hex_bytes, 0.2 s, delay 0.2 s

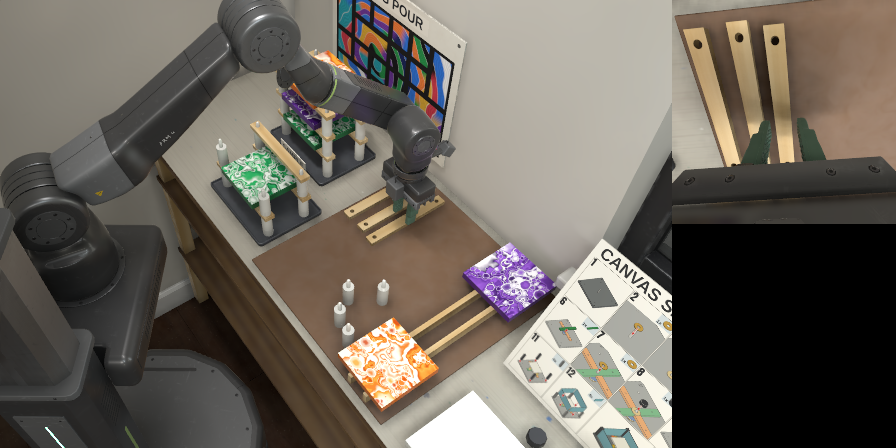R 146 1073 897, 0 100 0, 58 0 -81, 31. Base. Camera 1919, 0 78 63, 100 0 0

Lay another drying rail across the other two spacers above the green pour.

7F7803819800800800B86800800800
